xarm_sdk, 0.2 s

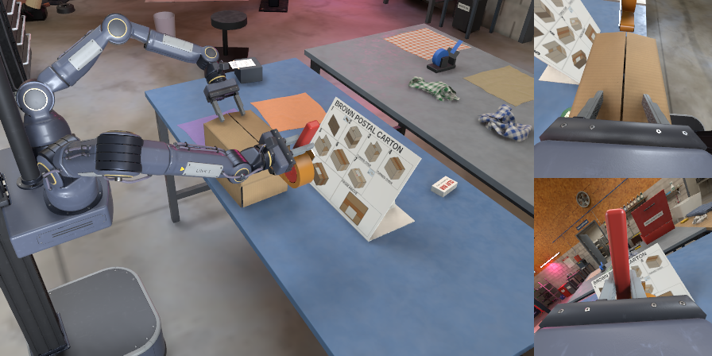R 646 -471 339, 100 0 0, 0 -89 -47, 22. L 630 -55 217, 1 -77 -63, -100 0 0, 70. Base. Camera -30 -1380 1083, 41 68 -61, 86 -51 1
right.set_servo_cartesian([646.4, -470.8, 338.8, -90.2, -62.3, -89.6])
right.set_gripper_position(168)
left.set_servo_cartesian([629.9, -55.2, 217.5, -179.7, -50.6, -90.0])
left.set_gripper_position(542)
base.move(0.0, 0.0, 0.0)

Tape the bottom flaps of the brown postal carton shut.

right.set_servo_cartesian([646.7, -470.9, 339.3, -90.2, -62.1, -89.6])
right.set_gripper_position(0)
left.set_servo_cartesian([629.7, -54.7, 209.9, -180.0, -49.9, -89.8])
left.set_gripper_position(540)
